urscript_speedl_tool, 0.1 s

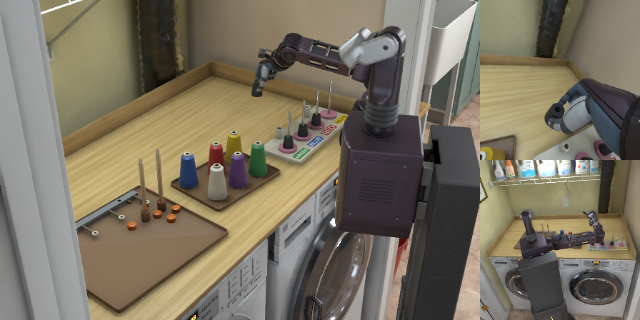R 51 848 1823, -37 93 -7, -19 -1 98, 13, tips 13 21 104, 13 55 105, 5 38 52, -9 35 47, -18 35 43. Base. Camera 1054, 0 52 85, 100 0 0

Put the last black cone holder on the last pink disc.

speedl(in_tool([-0.209, 0.116, -0.068, -0.18, 0.00, 0.52]), a=5)
rq_move(255)
set_thumb([0.000, 0.000, 0.000])
set_index([0.000, 0.000, 0.000])
set_middle([0.000, 0.000, 0.000])
set_ring([0.000, 0.000, 0.000])
set_little([0.000, 0.000, 0.000])
set_base([0.000, 0.000, 0.00])
